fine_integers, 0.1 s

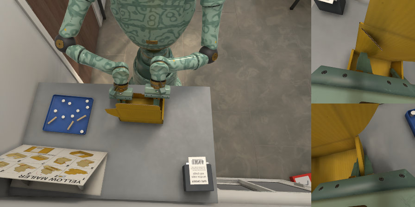R 477 -135 24, 64 -1 -77, -1 -100 0, 9. L 498 41 114, 66 -4 -75, 0 -100 4, 0. Base. Camera 833 68 1029, -37 -3 -93, -6 100 -1
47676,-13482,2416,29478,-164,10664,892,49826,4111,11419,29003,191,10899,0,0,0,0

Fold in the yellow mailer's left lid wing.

47713,-13442,1878,29411,-140,10815,0,51392,2770,11404,29551,-164,10510,0,8,1,-1
